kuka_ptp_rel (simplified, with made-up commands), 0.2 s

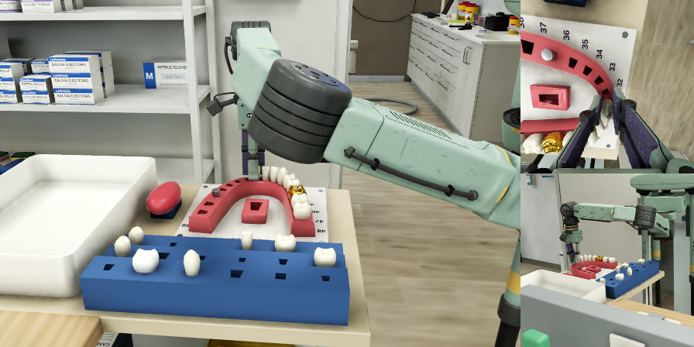R joints -6 111 83 99 68 93 -86, 563 -361 52, 0 0 -100, -16 -99 0, 15. Torso joints 617. Base. Camera 684 502 402, -14 -91 -38, -99 16 -1

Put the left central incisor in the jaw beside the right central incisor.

PTP_REL {A1 -0.02, A2 0.00, A3 0.02, A4 0.03, A5 0.07, A6 -0.04, A7 0.01}
GRIP(30.5)
